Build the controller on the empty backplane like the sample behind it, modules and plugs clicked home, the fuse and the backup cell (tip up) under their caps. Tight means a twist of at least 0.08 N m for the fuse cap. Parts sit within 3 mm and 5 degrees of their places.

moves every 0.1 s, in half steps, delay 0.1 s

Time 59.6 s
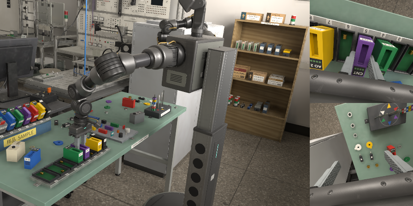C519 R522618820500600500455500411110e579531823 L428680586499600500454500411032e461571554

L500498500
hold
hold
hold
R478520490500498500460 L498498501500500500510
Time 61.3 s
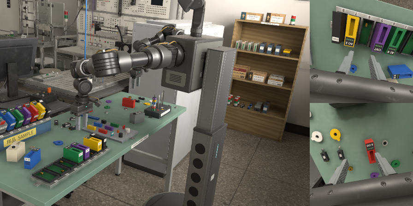C519 R478659799501600500465500406066e530557807 L425658605499600500454500411039e456568558

R465558485e468560468 L485434614e429464582
R484536494 L485434614e434444588
R495514498 L485436609499502498500e441424594
L487444593e455426587
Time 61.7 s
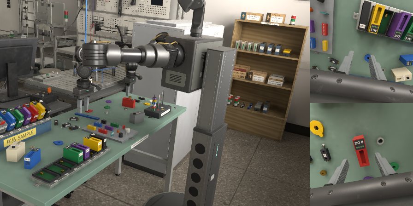C519 R469671795500600500466500406066e522569800 L421645628499600500454500411039e442560574

L490458572e470448570
L495478539
L498492514
hold
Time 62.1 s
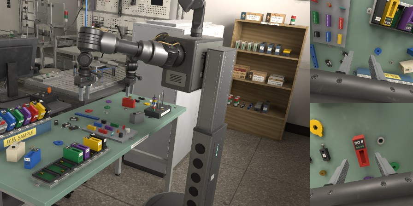C519 R469671795500600500466500406066e522569800 L419636643500600499454499411039e435549588

hold
hold
R503518501
R502534499500500500484
